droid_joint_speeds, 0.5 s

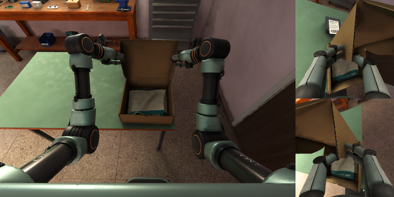R joints 31 -5 104 14 -94 101, 652 -140 308, 62 32 -71, 7 -93 -36, 0, tips 0 -8 144, 12 7 144, -12 10 145. L joints 34 -2 99 22 -93 97, 666 136 307, 58 -39 -71, -16 -91 37, 1, tips 0 9 145, 12 -8 147, -12 -10 146. Torso joints 761. Base. Head 0 54. Camera 125 0 733, 58 0 -81, 0 -100 0

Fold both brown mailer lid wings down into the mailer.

[-0.26, -0.04, 0.25, -0.02, 0.14, -0.14, 1.00, 0.000, 0.000, 0.000, 0.000, 0.000, 0.000, 0.000, 0.002, 0.002, -0.26, 0.01, 0.26, 0.01, 0.12, -0.11, 1.00, 0.000, 0.000, 0.000, 0.000, 0.000, 0.000, 0.000, 0.000, 0.000, 0.000, 0.000, 0.000, 0.000, 0.00, 0.00]
